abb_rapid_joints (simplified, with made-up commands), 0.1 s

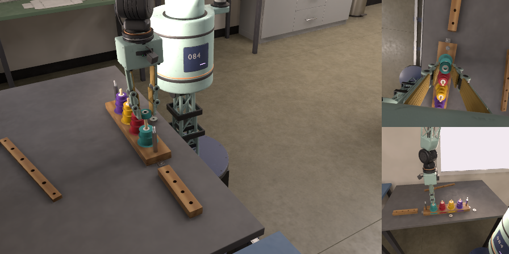R joints 39 39 125 0 15 -41, 507 -389 957, 0 0 -100, 2 -100 0, 39. Torso joints 234. Base. Camera 1492 -730 1574, -74 38 -56, 46 89 -1
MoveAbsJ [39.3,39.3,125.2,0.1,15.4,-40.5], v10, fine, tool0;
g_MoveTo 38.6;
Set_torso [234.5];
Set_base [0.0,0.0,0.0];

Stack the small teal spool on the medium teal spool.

MoveAbsJ [39.4,39.8,125.0,0.2,15.1,-40.6], v20, fine, tool0;
g_MoveTo 29.1;
Set_base [0.1,-0.1,0.0];
